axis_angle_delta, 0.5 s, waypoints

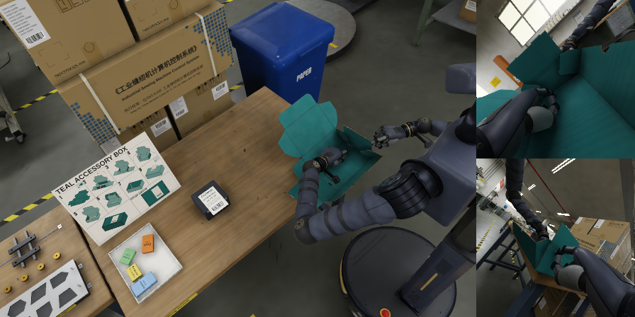R 376 -137 818, 33 64 -69, 31 62 72, 0, tips 33 78 94, 28 111 121, 6 40 64, -10 38 59, -22 38 54. L 445 12 783, 6 -44 -90, -12 89 -44, 0, tips 33 -79 92, 29 -110 121, 6 -40 64, -10 -37 58, -22 -37 54. Base. Camera -107 773 2047, 55 -28 -79, -60 -79 -14

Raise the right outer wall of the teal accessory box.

right position: 0.0 -7.0 0.8; rotation: 0.38 -0.21 -0.90 4.3; thumb: 0.0 0.0 0.0; index: 0.1 0.1 0.0; middle: 0.0 0.0 0.0; ring: 0.0 0.0 0.0; little: 0.0 0.0 0.0
left position: -0.3 0.2 -1.0; rotation: 0.89 -0.37 -0.28 0.7; thumb: 0.2 1.1 1.0; index: 0.0 0.1 0.1; middle: 0.0 0.0 0.0; ring: 0.0 0.0 0.0; little: 0.0 0.0 0.0
